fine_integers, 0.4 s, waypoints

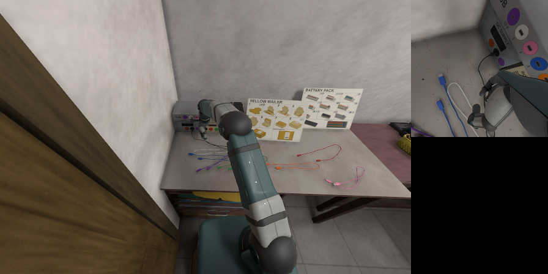R 610 208 90, -55 -21 -80, 75 29 -59, 13, tips 18 27 106, 17 67 108, 6 43 74. Base. Camera 19 176 757, 68 3 -74, 4 -100 0
60973,20823,8963,-15209,-22164,7313,1279,1766,2725,10618,1727,6680,10756,630,4328,7390,0,0,0

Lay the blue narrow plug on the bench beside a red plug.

59869,21159,9155,-9276,-25462,9342,1368,1764,2718,10611,1727,6719,10768,629,4330,7403,40,0,-13
